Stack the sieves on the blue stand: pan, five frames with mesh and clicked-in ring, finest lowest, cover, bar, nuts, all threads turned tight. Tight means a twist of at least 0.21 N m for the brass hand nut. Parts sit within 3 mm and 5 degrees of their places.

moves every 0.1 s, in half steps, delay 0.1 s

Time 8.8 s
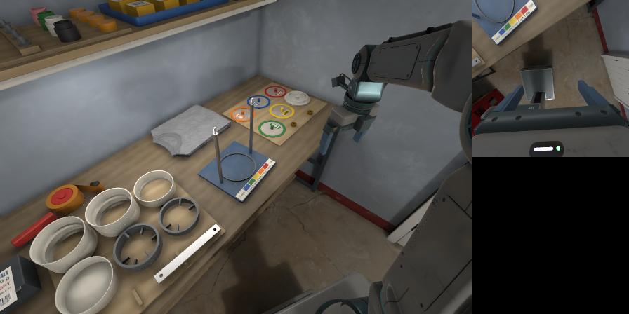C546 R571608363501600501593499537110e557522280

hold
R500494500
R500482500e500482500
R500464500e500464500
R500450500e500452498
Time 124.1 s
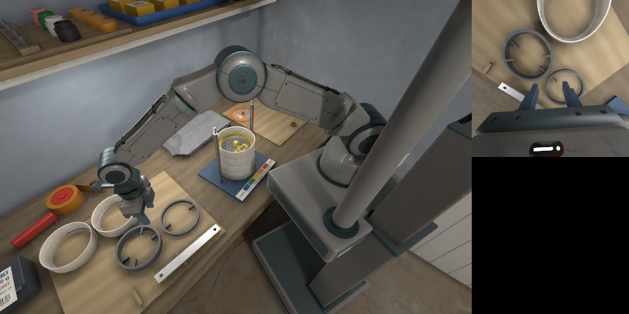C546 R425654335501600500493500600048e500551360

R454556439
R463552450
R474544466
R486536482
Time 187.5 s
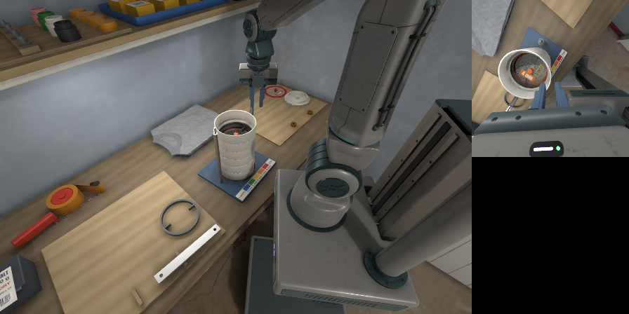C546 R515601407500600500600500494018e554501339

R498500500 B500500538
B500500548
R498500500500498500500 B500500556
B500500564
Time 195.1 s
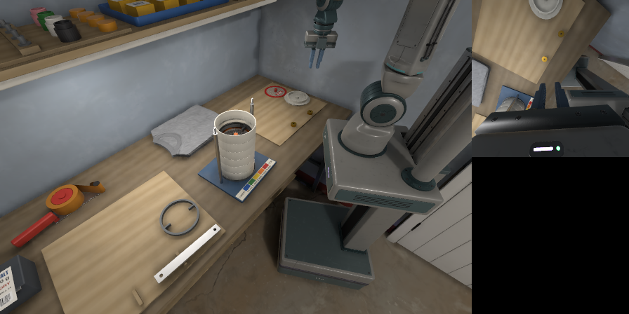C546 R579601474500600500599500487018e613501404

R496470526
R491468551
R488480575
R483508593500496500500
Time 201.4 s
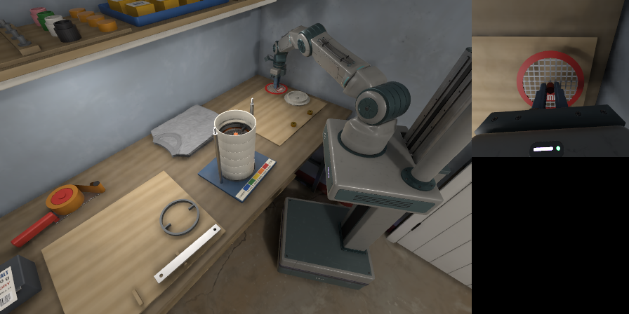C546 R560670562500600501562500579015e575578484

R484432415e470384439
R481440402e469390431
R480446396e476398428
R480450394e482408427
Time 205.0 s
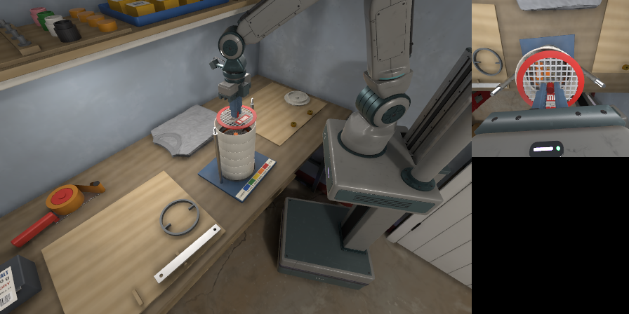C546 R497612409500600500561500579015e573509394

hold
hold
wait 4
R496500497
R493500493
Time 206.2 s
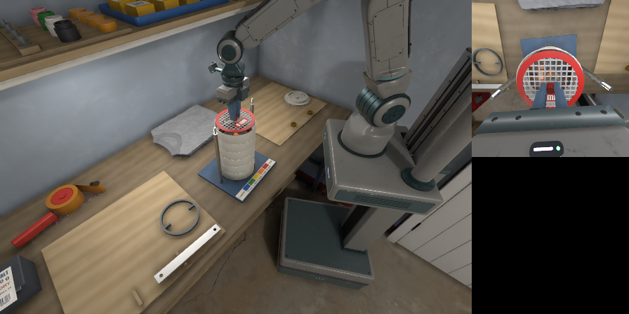C546 R496614408500600500561500579015e571510394

R500512500
R500512500
R500512500
R500512500
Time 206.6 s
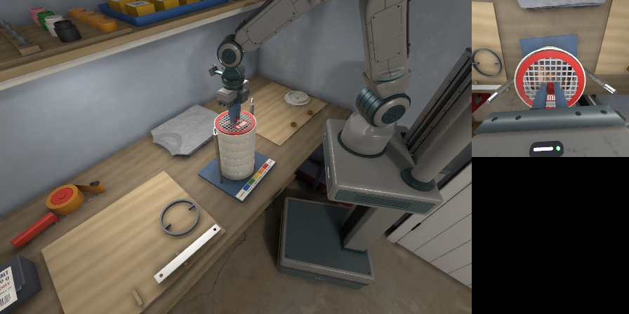C546 R496616408500600500561500579015e569511394

R500512500
R500512500
R500512500
R500512500
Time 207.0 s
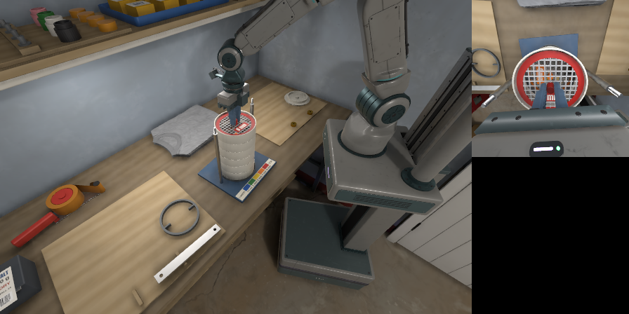C546 R496619408500600500561500579015e568512394

R502512500
R502512500
R500512500
R500512500
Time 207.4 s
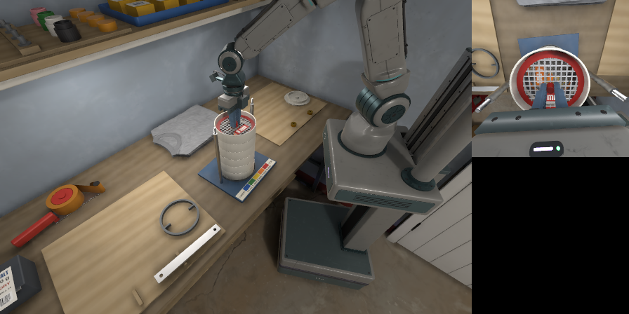C546 R496622408500600500561500579015e567512394

R500512500
R500512500
R500512500
R500510500
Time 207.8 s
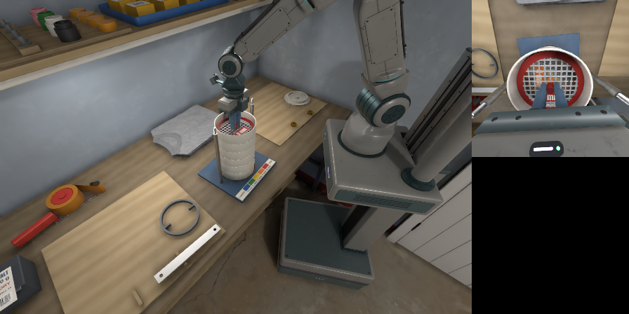C546 R496624408500600500561500579015e565513394

hold
hold
hold
R500500500500500500515
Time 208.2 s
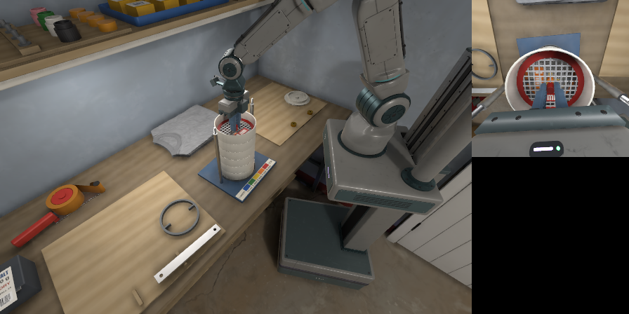C546 R496625408500600500561500579015e565513394

hold
hold
hold
R500492502
R500474502
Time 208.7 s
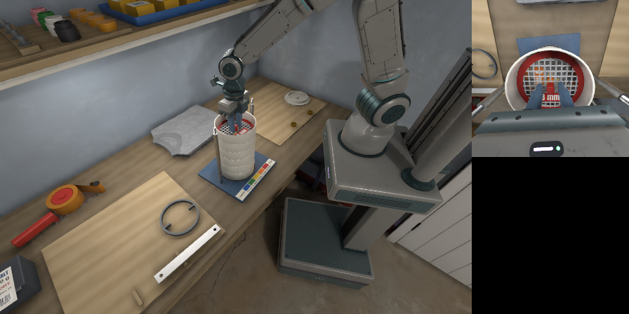C546 R496625408500600500561500579030e565513394

R496450499
R486430496
R465430489
R434440479
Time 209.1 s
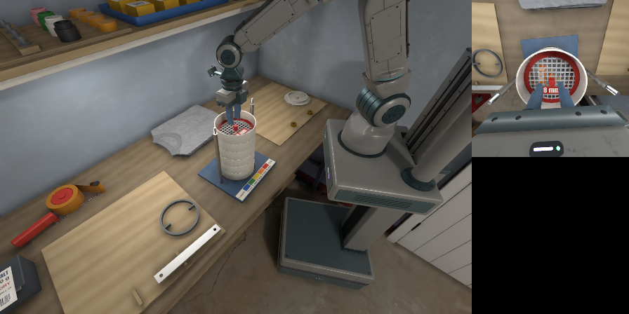C546 R494614408500600500561500579030e569511394

R412464465500500498518
R404488452500502500500
R409514441500504500500
R420534434500504500500
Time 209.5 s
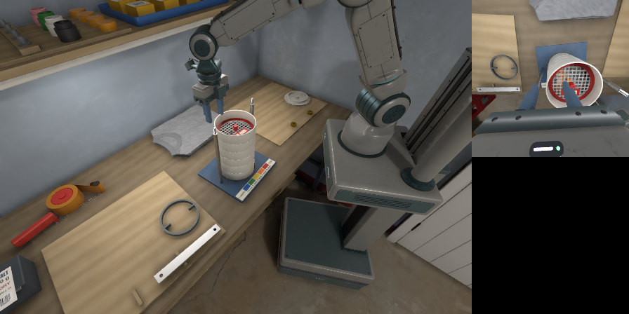C546 R477608400500600500562500578048e560516391

R433550430500506500500
R442560427500508502500
R450566426500508502500
R454572427500508502500
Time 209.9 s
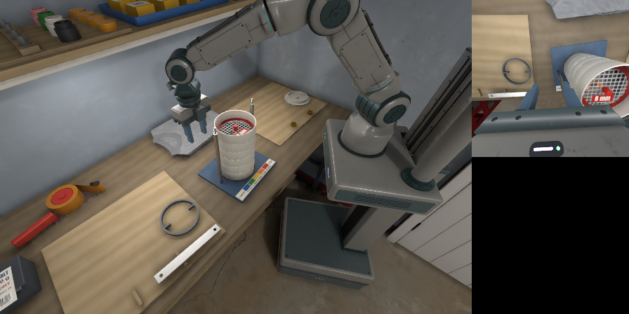C546 R464619386500600500566500575048e547527385

R455576431500508500500
R459580434500508500500
R462584438500508502500
R466586439500506502500
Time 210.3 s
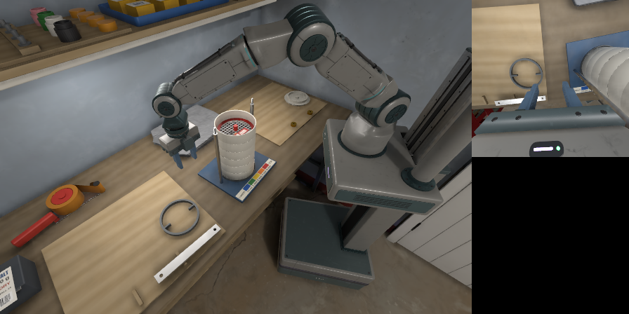C546 R455634372501600500570499572048e537540378

R468586439500506502500
R468588439
R470588441
R473584448
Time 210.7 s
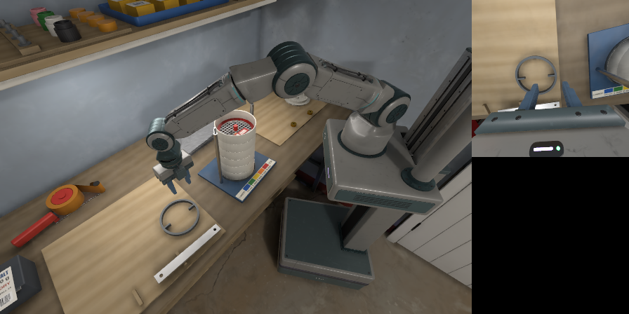C546 R448652359500600501572500569048e529556371

R478578455
R483570463
R489560474
R494544487
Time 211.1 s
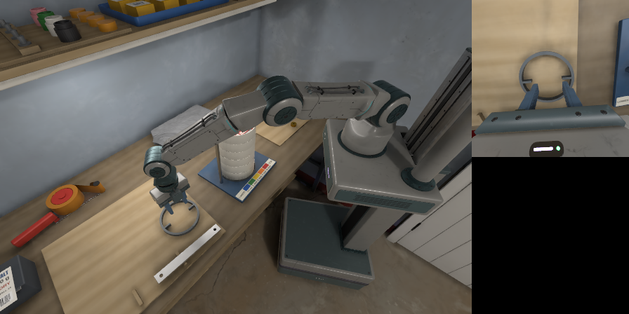C546 R444667351500600500572500569048e524573367

R497528495
hold
hold
hold
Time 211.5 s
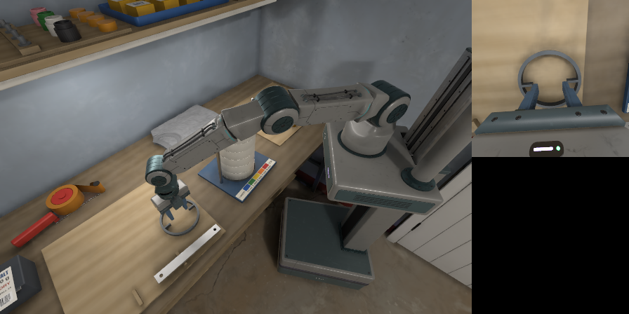C546 R443673349500600500572500569048e523579366

hold
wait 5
R500510500
R498522498
R498526498500498500500
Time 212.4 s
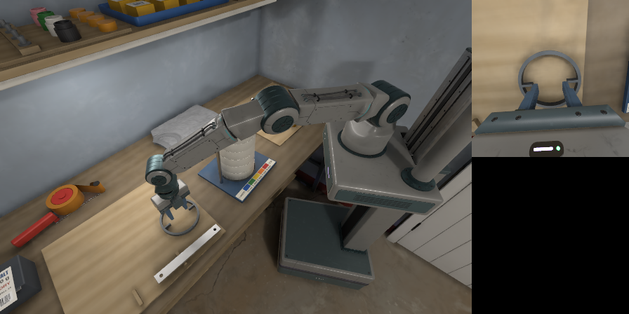C546 R443673350499600500572500569048e523579366

R498522498
R500518500
R502516500
R500512500
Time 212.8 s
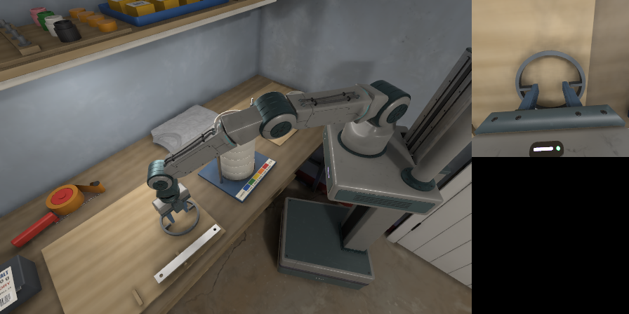C546 R443678349500600500571500570048e522583366

R500508500500500500528
hold
hold
R500498500
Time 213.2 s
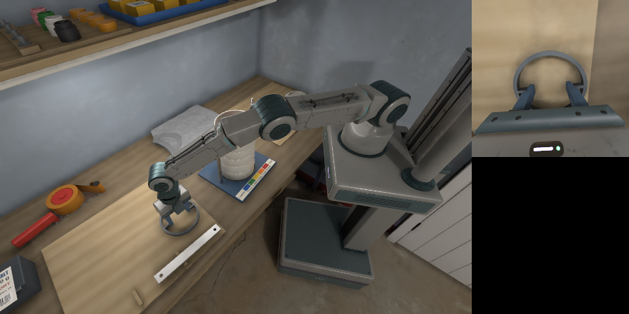C546 R443679349500600500571500570063e522584366

hold
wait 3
R504480503
R512458504
R525434508
